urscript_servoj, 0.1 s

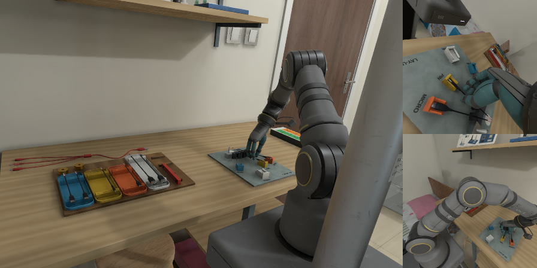R joints 28 43 -13 79 33 84 -147, 431 -197 34, 4 -6 -100, -10 99 -7, 10, tips 12 28 104, 20 51 105, 6 51 105. Torso joints 473. Base. Camera -179 476 409, 77 -54 -33, -55 -83 9
servoj([0.4910, 0.7550, -0.2198, 1.3822, 0.5704, 1.4720, -2.5619])
rq_move(224)
set_thumb([0.012, 0.028, 0.104])
set_index([0.020, 0.051, 0.105])
set_middle([0.006, 0.051, 0.105])
set_torso([0.473])
set_base([0.000, 0.000, 0.0000])

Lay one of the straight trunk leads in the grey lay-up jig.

servoj([0.4668, 0.6828, -0.2161, 1.4051, 0.5627, 1.5032, -2.5161])
set_index([0.020, 0.050, 0.105])
set_base([0.000, 0.000, -0.0001])
